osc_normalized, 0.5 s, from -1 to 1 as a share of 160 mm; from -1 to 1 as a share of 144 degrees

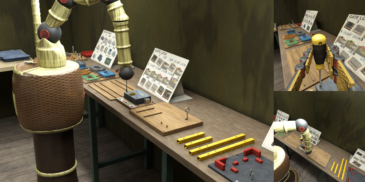R 479 65 214, 24 95 -19, 97 -24 1, 32. Base. Camera -19 -1983 801, 25 91 -33, 96 -27 -1

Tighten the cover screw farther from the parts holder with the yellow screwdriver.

[-0.016, 0.008, 0.004, 0.001, -0.001, -0.140, 0.85, 0.000, 0.000, 0.000]
